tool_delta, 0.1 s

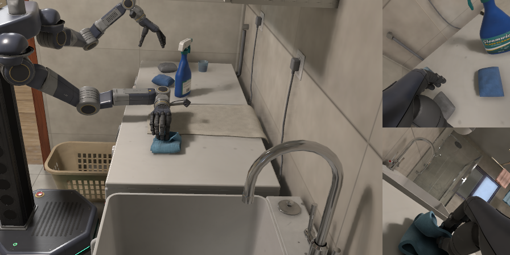R -60 706 1235, 4 70 -71, 4 -71 -70, 4, tips 15 31 125, 21 50 125, 3 52 127, -13 49 122, -28 51 110. L -176 566 1937, 0 100 0, -100 0 -4, 96, tips 15 12 123, 21 -106 124, 4 -106 125, -13 -107 122, -28 -104 102. Camera 744, 2 47 88, 100 -5 0

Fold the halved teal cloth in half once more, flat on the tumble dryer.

R500500500500500500501t500506500i500509500m501506498r500508500l500508500 L500500500500500500500
